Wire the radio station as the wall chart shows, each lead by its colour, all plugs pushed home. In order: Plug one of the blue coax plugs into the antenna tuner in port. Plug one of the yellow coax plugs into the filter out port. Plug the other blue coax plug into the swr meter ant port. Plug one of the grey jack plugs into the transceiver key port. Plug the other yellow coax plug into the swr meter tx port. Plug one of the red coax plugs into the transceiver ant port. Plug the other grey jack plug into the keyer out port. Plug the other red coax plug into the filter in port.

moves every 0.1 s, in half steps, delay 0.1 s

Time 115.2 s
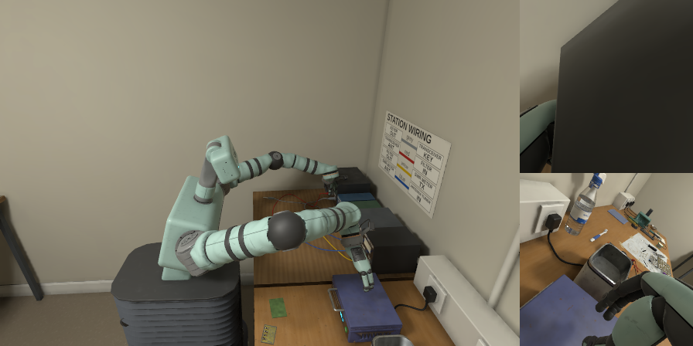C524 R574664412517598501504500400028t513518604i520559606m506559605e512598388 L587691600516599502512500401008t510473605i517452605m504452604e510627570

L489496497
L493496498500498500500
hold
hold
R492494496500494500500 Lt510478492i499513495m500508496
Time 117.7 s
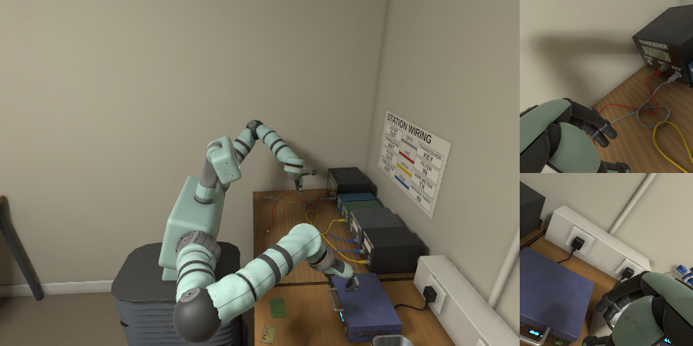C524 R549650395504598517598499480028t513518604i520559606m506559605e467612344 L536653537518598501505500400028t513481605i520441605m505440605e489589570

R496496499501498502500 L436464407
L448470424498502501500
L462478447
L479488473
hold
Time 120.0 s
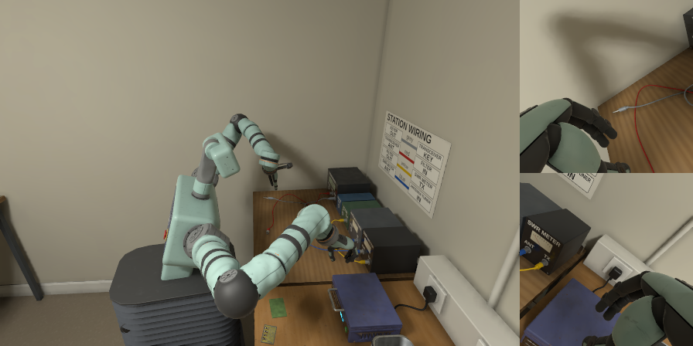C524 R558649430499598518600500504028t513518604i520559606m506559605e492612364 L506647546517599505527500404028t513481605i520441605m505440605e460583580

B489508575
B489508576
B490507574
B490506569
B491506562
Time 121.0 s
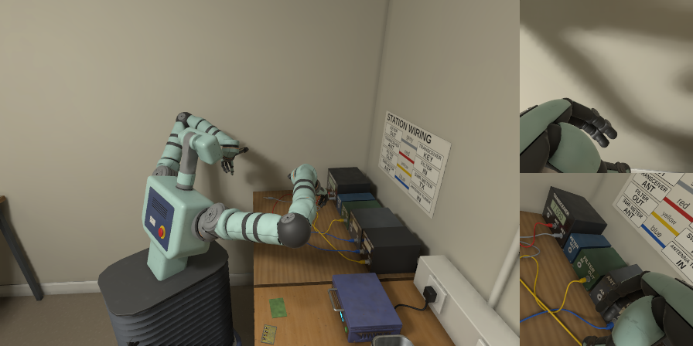C524 R550649501491598515588500548028t513518604i520559606m506559605e520612410 L452647582513598511566500425028t513481605i520441605m505440605e400583592

B501500508
B502499517
B503499531
B505499544
B506499555
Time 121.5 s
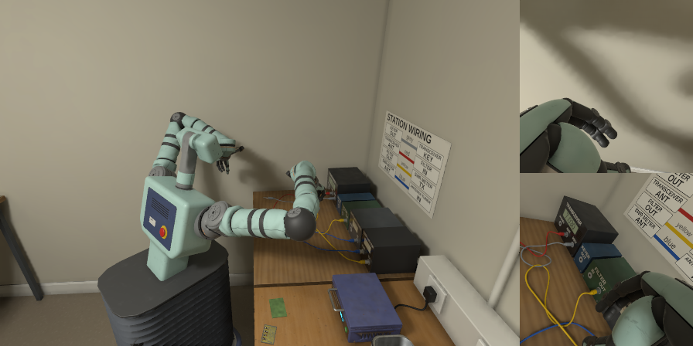C524 R549650513490598515584500554028t513518604i520559606m506559605e527612422 L445647585512598513572500431028t513481605i520441605m505440605e391583592

B507499564
B508498570
B509498573
B508498573
B508499572
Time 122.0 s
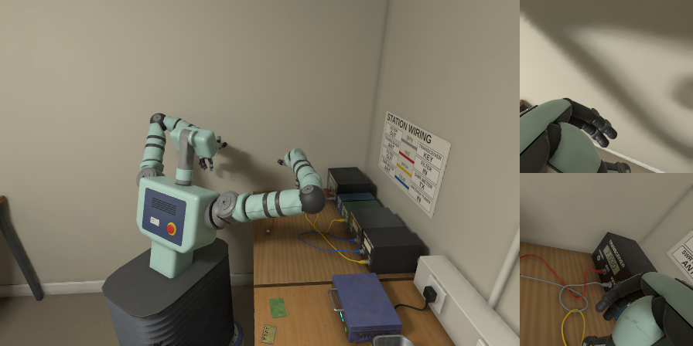C524 R538650552486598512567500574028t513518604i520559606m506559605e540612459 L419647596508598515587500451028t513481605i520441605m505440605e364583588

B507499566
B507499558
B505499548
B504499536
B503499523
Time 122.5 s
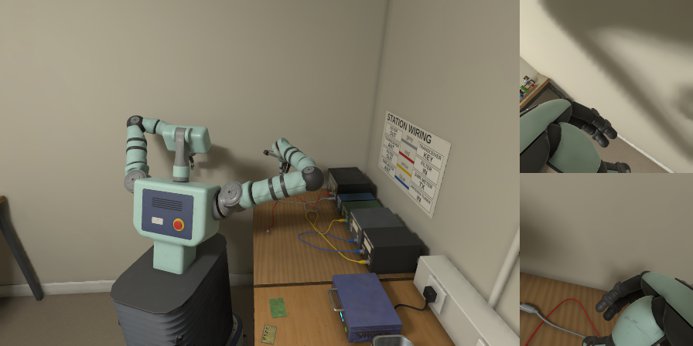C524 R519650584484598508548500587028t513518604i520559606m506559605e543612490 L393647599505599517596500473028t513481605i520441605m505440605e344583580

B501499510
hold
hold
hold
hold
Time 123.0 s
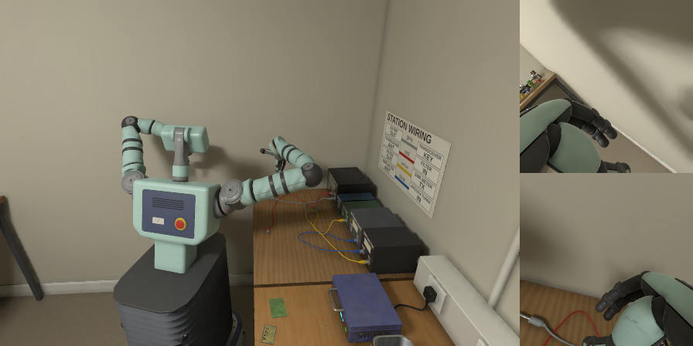C524 R518649586484598508547500588028t513518604i520559606m506559605e543612492 L391647599504598517597500474028t513481605i520441605m505440605e343583579

hold
R496514506500496500500
R492536513500492500500
R489560523500488500500
R485580532500484500500
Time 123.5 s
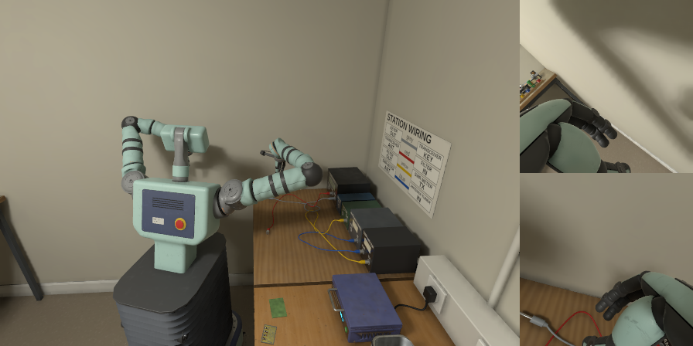C524 R517655588484598507543501590028t513518604i520559606m506559605e543612495 L391647599504598517597500474028t513481605i520441605m505440605e343583579

R483592537502482499500
R483596537502482499500
R483594539502482499500e493500574
R483586539502482499500e490502577
R485564532502486499500
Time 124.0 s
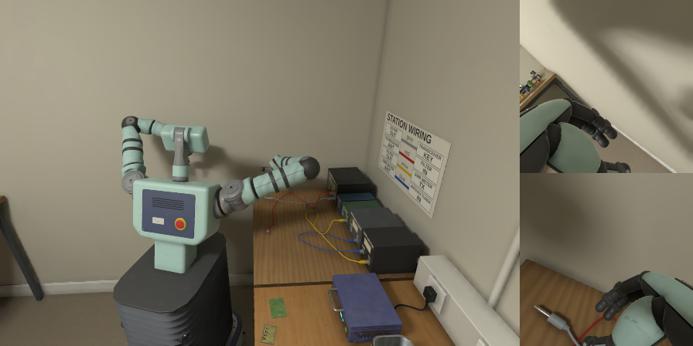C524 R512684600483598504526500597028t513518604i520559606m506559605e541611512 L391647599504598517597500474028t513481605i520441605m505440605e343583579

R489542523500492500500
R493520511500496500500
hold
R497496499
hold
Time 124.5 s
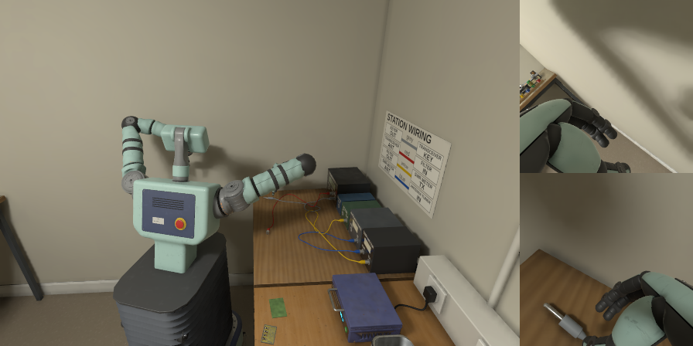C524 R511690603483598503522501598028t513518604i520559606m506559605e540613518 L391647599504598517597500474028t513481605i520441605m505440605e343583579

hold
hold
R490506501t500501500i500499500
R484514501502500499500t501509499i499495499m499496499
R480524504502502499500t500502500i500498500m500498500
R482532504t500506499i500496499m500497499
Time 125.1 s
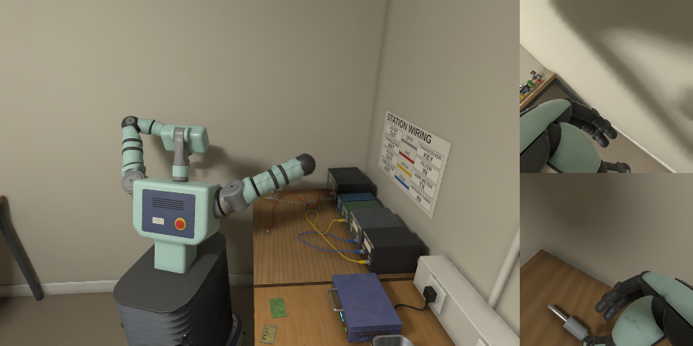C524 R509693604483598504522500597022t513522604i520557605m505557605e540614521 L391647599504598517597500474028t513481605i520441605m505440605e343583579

R488530502t501515496i499491498m500492498
R494522500t500503500i500498500m500499500
R496512499t499495501i500503501m500502501
R499506496t499490502i501506501
R499504498t499493502
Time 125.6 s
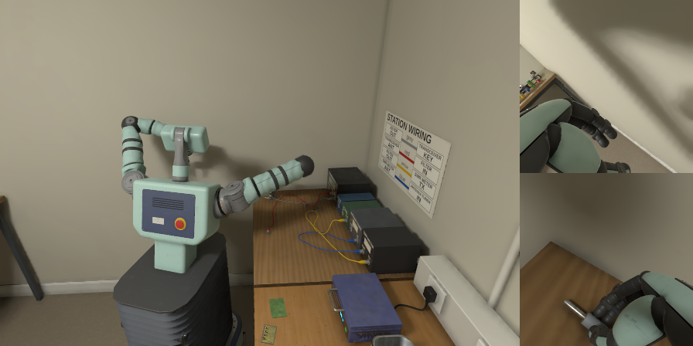C524 R507699605483598504523500597019t513524604i520555605m505555605e540617524 L391647599504598517597500474028t513481605i520441605m505440605e343583579

Rt500497501
Rm500502501
hold
Rt500504500i500498500m500500501
Rt500506500i500496500m500497501
Ri500495500
Rt500506500i500495500m500496501
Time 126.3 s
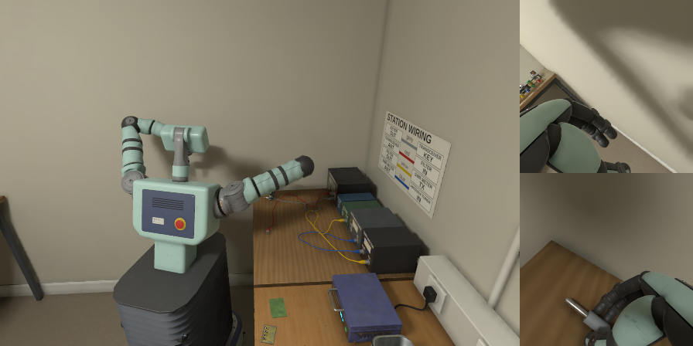C524 R507699605483598505523499597016t512526605i520554605m505554605e540617524 L391647599504598517597500474028t513481605i520441605m505440605e343583579

Rt500505500i500495500m500496500
Rt500501500i500495500m500495500
Rt500504499i499499500m500499500
Rt501510497i499497499m500498499
Rt502515495i499495498m499496498
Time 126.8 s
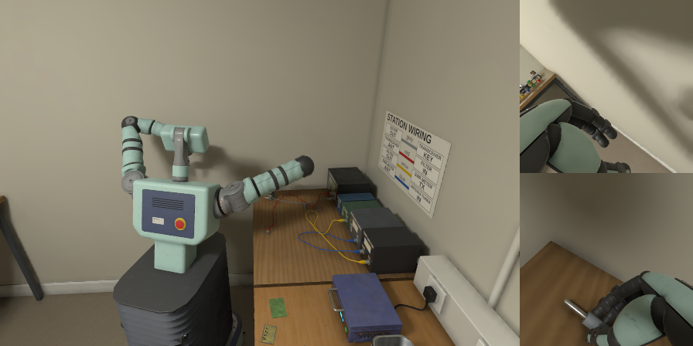C524 R507699605483598505523499597011t512528605i520551606m506552605e540617524 L391647599504598517597500474028t513481605i520441605m505440605e343583579

Rt502515495i499493498m499495498
R499498496i499492497m499493498
R499492496
R499482498500502500500
R499460498500508500500
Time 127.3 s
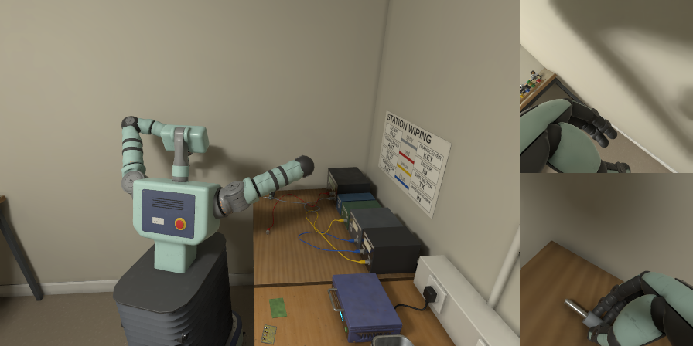C524 R507699605483598504523500597009t513529605i521550605m505551605e540617524 L391647599504599517597500474028t513481605i520441605m505440605e343583579

R501440496500516500500
R505428490499530498500e495470485
R514428485499546498500t501511496i498495498m500496498e493466485
R524440477500554500500t501512496m500495498
R535454472500556500500t501513496i498494498
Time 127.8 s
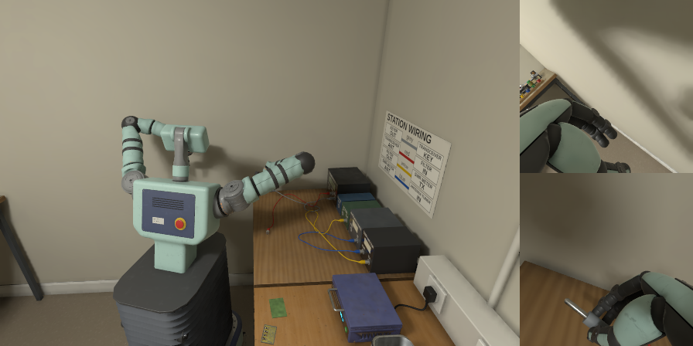C524 R509683603485598509549499587009t512529605i520550605m505551605e539610518 L391647599504598517597500474028t513481605i520441605m505440605e343583579

R542470467500556500500t502515495i499493498m500494497
R543482465499556498500
R541490465499556498500
R541496465499556498500t501514495
R542498467498556501500
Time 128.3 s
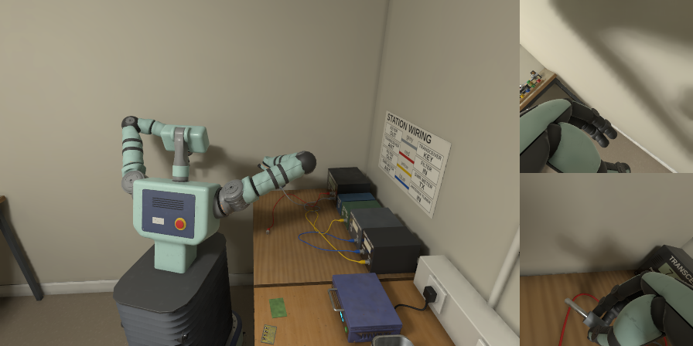C524 R521677594491598516586500551009t512530605i520551605m506552605e540609514 L391647599504598517597500474028t513481605i520441605m505440605e343583579

R540498468498556501500
R540498468499556498500
R540496468499556498500e492490515
R538496469499556498500
R538496469499556498500
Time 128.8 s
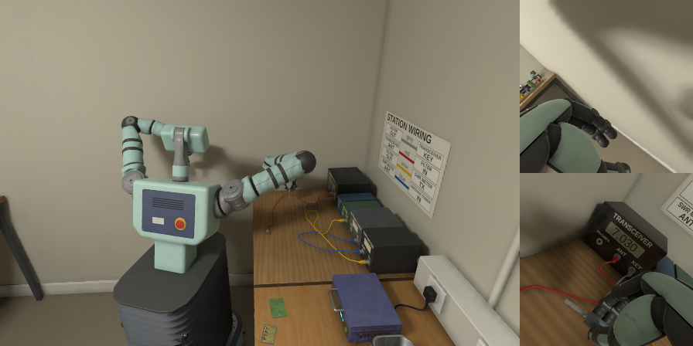C524 R533678586499598517600500501009t512530605i520551605m506552605e539607515 L391647599504598517597500474028t513481605i520441605m505440605e343583579

R539498470497554499500
R539498470498554501500
R539496470500556500500
R538496469500556500500
R540496468499554498500
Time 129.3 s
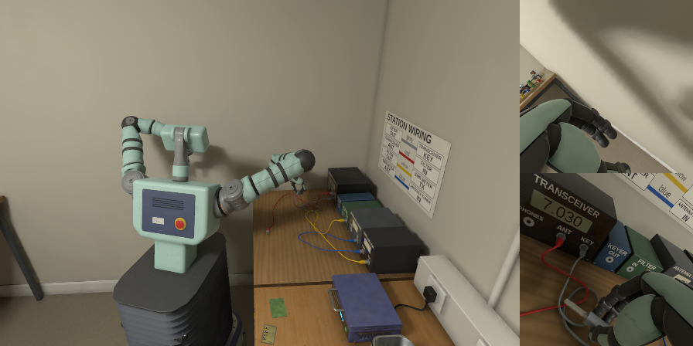C524 R544678578508599515587501450009t512530605i520551605m506552605e539608516 L391647599504598517597500474028t513481605i520441605m505440605e343583579

R540498468497554499500
R543500469498554501500
R545504470500554500500
R548512472500554500500
R548520474500554500500
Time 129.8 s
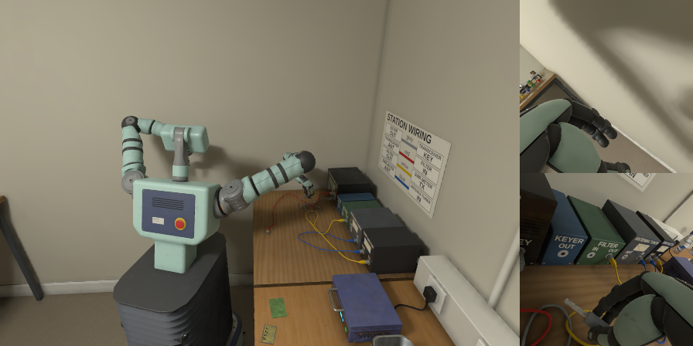C524 R556679570513599509551501414009t512530605i520551605m506552605e540610517 L391647599504598517597500474028t513481605i520441605m505440605e343583579

R548530480499554498500
R544538488499550498500
R536538494500540500500
R525530498502528499500
R510514499501514497500
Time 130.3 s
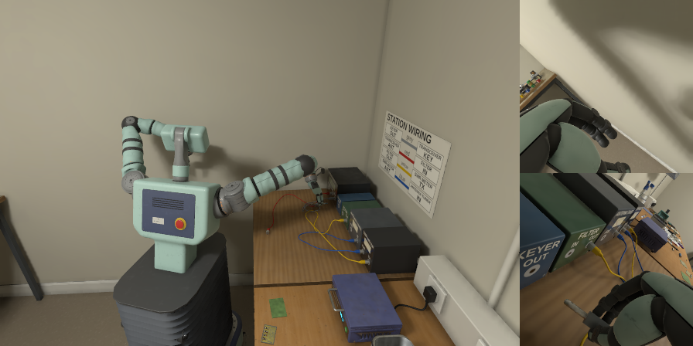C524 R569690566515599501506500400009t512530605i520551605m506552605e540618525 L392647599504598517597500474028t513481605i520441605m505440605e343583579

R501500497
hold
R497496499
R499496498
R508496499500502500500
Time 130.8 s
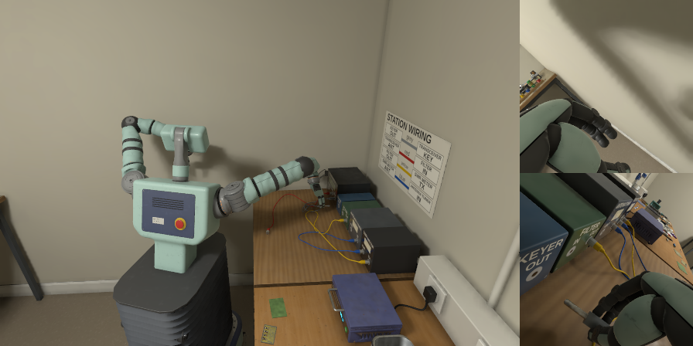C524 R570691566516599501504500400009t512530605i520551605m506552605e540619525 L391647599504598517597500474028t513481605i520441605m505440605e343583579

R519498500499504498500
R532500500501506496500
R538498500501508496500
R532496500501506497500
R523496499
